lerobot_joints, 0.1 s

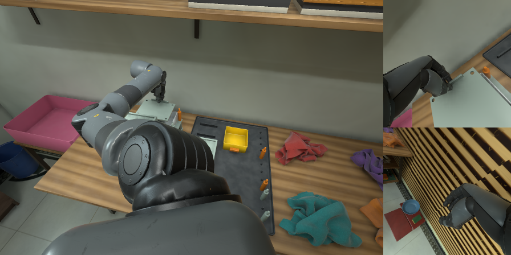R joints -29 54 46 118 76 -79 -9, 380 -562 336, 0 3 -100, 100 6 0, 28, tips 17 24 124, 25 69 125, 6 68 125, -13 41 67. L joints -48 50 51 71 64 -51 6, 33 853 189, -5 -6 -100, -41 -91 7, 0, tips 16 -39 123, 24 -56 124, 6 -55 124, -14 -43 56. Torso joints 752. Base. Head 80 45. Camera 64 80 749, 12 69 -71, 99 -17 0
{"right_j1.pos": -28.5, "right_j2.pos": 54.0, "right_j3.pos": 46.4, "right_j4.pos": 118.1, "right_j5.pos": 75.9, "right_j6.pos": -79.0, "right_j7.pos": -8.9, "right_grip.pos": 29, "right_thumb_x.pos": 17.2, "right_thumb_y.pos": 24.4, "right_thumb_z.pos": 123.8, "right_index_x.pos": 25.5, "right_index_y.pos": 68.7, "right_index_z.pos": 124.6, "right_middle_x.pos": 5.6, "right_middle_y.pos": 68.3, "right_middle_z.pos": 124.5, "right_ring_x.pos": -13.1, "right_ring_y.pos": 40.6, "right_ring_z.pos": 66.8, "left_j1.pos": -48.0, "left_j2.pos": 49.7, "left_j3.pos": 51.3, "left_j4.pos": 71.1, "left_j5.pos": 64.1, "left_j6.pos": -51.4, "left_j7.pos": 6.2, "left_grip.pos": 0, "left_thumb_x.pos": 16.1, "left_thumb_y.pos": -39.1, "left_thumb_z.pos": 123.2, "left_index_x.pos": 24.3, "left_index_y.pos": -55.7, "left_index_z.pos": 124.0, "left_middle_x.pos": 5.6, "left_middle_y.pos": -55.1, "left_middle_z.pos": 124.2, "left_ring_x.pos": -13.5, "left_ring_y.pos": -42.7, "left_ring_z.pos": 56.1, "t1.pos": 752.4, "forward.pos": 0.0, "left.pos": 0.0, "turn_left.pos": 0.0, "pan.pos": 80.3, "tilt.pos": 45.2}

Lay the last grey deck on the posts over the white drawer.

{"right_j1.pos": -28.5, "right_j2.pos": 54.0, "right_j3.pos": 46.4, "right_j4.pos": 118.1, "right_j5.pos": 75.9, "right_j6.pos": -79.0, "right_j7.pos": -8.9, "right_grip.pos": 29, "right_thumb_x.pos": 17.3, "right_thumb_y.pos": 23.9, "right_thumb_z.pos": 123.0, "right_index_x.pos": 25.2, "right_index_y.pos": 68.7, "right_index_z.pos": 124.5, "right_middle_x.pos": 5.6, "right_middle_y.pos": 68.4, "right_middle_z.pos": 124.5, "right_ring_x.pos": -13.3, "right_ring_y.pos": 40.5, "right_ring_z.pos": 66.1, "left_j1.pos": -48.0, "left_j2.pos": 50.0, "left_j3.pos": 51.3, "left_j4.pos": 70.8, "left_j5.pos": 64.5, "left_j6.pos": -51.9, "left_j7.pos": 6.0, "left_grip.pos": 0, "left_thumb_x.pos": 21.5, "left_thumb_y.pos": -70.5, "left_thumb_z.pos": 107.5, "left_index_x.pos": 23.3, "left_index_y.pos": -39.1, "left_index_z.pos": 116.2, "left_middle_x.pos": 5.6, "left_middle_y.pos": -38.6, "left_middle_z.pos": 115.0, "left_ring_x.pos": -13.4, "left_ring_y.pos": -42.7, "left_ring_z.pos": 56.0, "t1.pos": 752.4, "forward.pos": 0.0, "left.pos": 0.0, "turn_left.pos": 0.0, "pan.pos": 80.3, "tilt.pos": 45.2}
